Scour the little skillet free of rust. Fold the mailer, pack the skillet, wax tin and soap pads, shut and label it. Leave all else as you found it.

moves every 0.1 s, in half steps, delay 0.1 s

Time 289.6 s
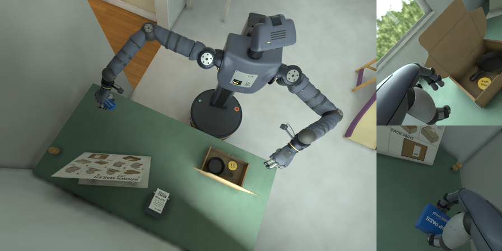C573 R387765364500600500433500426044t515515625i524574626m506575625r490543557l478542552e454698440 L615740278486598485566521572039t515480624i524426625m506426625r490459566l479460559e705727339

R589496456500486500500e509486515
R595502453500486500500e508482510
R597502454501486498500e504490505
R597500454499486497500
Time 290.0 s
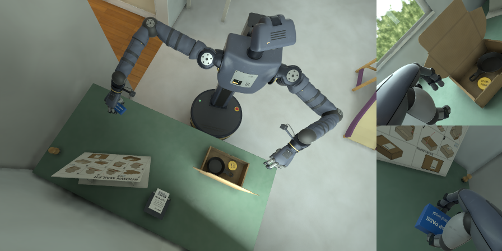C573 R405762355499600500440499420044t515515625i524574626m506574625r490543557l478542552e456694443 L615740278486598485566521572039t515480624i524426625m506426625r490459566l479460559e705727339

R595500453498486499500
R594502455500486500500
R595502453501486498500
R597502454501486498500
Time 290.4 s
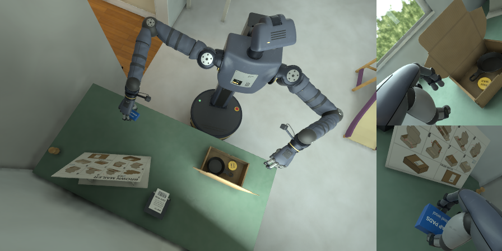C573 R426761345499600500449499414044t515515625i524574626m506574625r490543557l478542552e456694443 L615740278486598485566521572039t515480624i524426625m506426625r490459566l479460559e705727339

R597502454500486500500
R595502453498486499500
R595502453499486497500
R594502455501486498500
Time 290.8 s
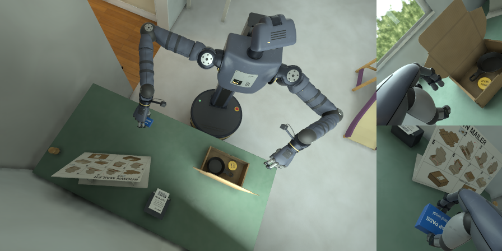C573 R447761335500600500458500409044t515515625i524574626m506574625r490543557l478542552e453699437 L615740278486598485566521572039t515480624i524426625m506426625r490459566l479460559e705727339

R594500455500486500500
R595500453500486500500
R597502454500486500500
R597502454500486500500
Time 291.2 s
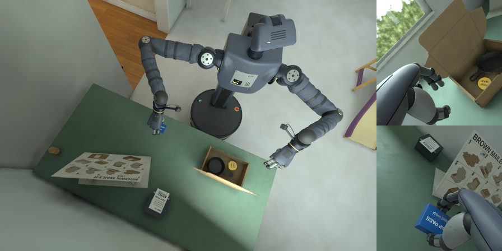C573 R468761326500600500468500405044t515515625i524574626m506574625r490543557l478542552e449711425 L615740278486598485566521572039t515480624i524426625m506426625r490459566l479460559e705727339

R595502453500486500500
R595500453500486500500e509560406
R596502456500486500500e518552403
R596500456500486500500e525546400
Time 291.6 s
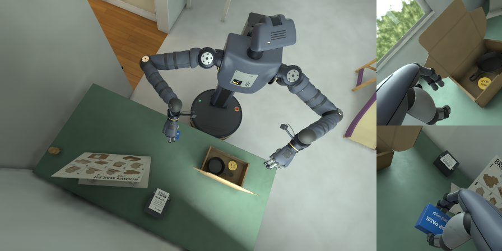C573 R489761316500600500478500402044t515515625i524574626m506574625r490543557l478542552e450726406 L615740278486598485566521572039t515480624i524426625m506426625r490459566l479460559e705727339

R595502453498488499500e532538400
R594502451500488500500e539534399
R594504451500486500500
R593506449500486500500
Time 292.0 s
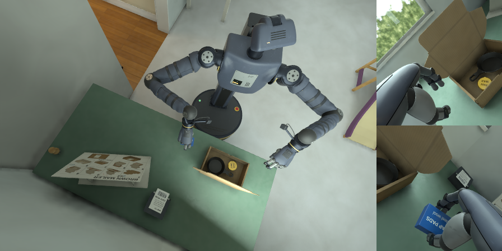C573 R510761306500600500488500401044t515515625i524574626m506574625r490543557l478542552e457735384 L615740278486598485566521572039t515480624i524426625m506426625r490459566l479460559e705727339

R591506448498486499500
R588506446498486499500
R589510445500488500500
R588510442500488500500
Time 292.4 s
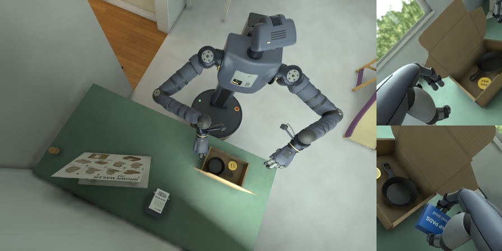C573 R530762294500600500498500400044t515515625i524574626m506574625r490543557l478542552e469740366 L615740278486598485566521572039t515480624i524426625m506426625r490459566l479460559e705727339

R585512442498488499500
R580516444498488499500e561496444
R569524449498490499500
R544544459498492499500
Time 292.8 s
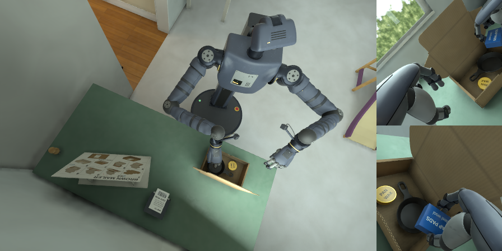C573 R549764282500600500507500400044t515515625i524574626m506574625r490543557l478542552e484741351 L616740278486598485566521572039t515480624i524426625m506426625r490459566l479460559e705727339

R519566474
R501576487
R497576493
R497572498
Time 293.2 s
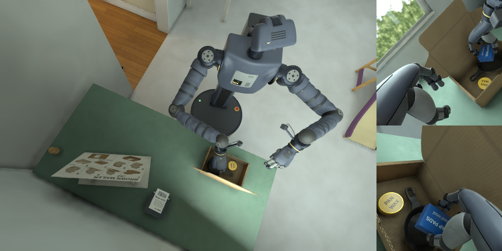C573 R555776275500600500511500401044t515515625i524574626m506574625r490543557l478542552e491746349 L615740278486598485566521572039t515480624i524426625m506426625r490459566l479460559e705727339

R500564500
R500550500
R500534500
R499518502
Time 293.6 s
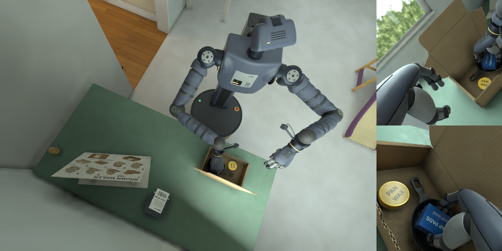C573 R555789275500600500511500401044t515516625i524574626m506575625r490543557l478542552e491752352 L615740278486598485566521572039t515480624i524426625m506426625r490459566l479460559e705727339

hold
hold
R500502500
hold
hold
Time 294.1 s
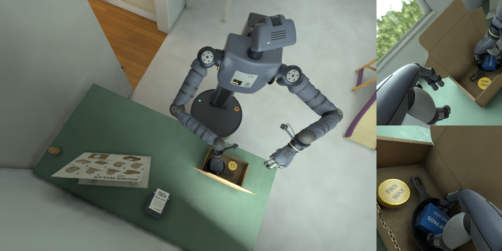C573 R555791274501600500511500401044t515516625i524575626m506575626r490543557l478542552e492753353 L615740278486598485566521572039t515480624i524426625m506426625r490459566l479460559e705727339

hold
R500502500
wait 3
Rt501516498i499492499m500492498l500500499 L467482489504492498500t500502500i500498500m501499500
Rt500505500i500498500m500498500l500500499 L433462479509486494500
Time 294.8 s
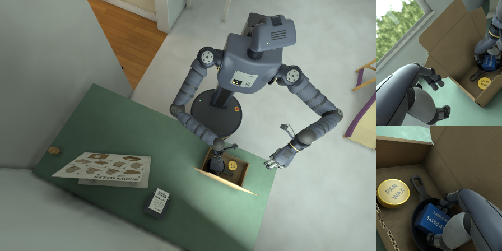C573 R555791274500600500511500401044t515516625i524575626m506575626r490543557l478542552e492753353 L615740278486598485565520573039t515480624i524426625m506426625r490459566l479460559e705727339

Rt500499500i500501500m500501500l500500501 L415452473510484492500
R497500501t500498500i500502500m500502500l500500501 L415452473510484492500
R501480503t500497500i500503500m500503500 L419452475510484492500
R502456504t500496500i500505500m500505500r500500501 L420452476510482492500
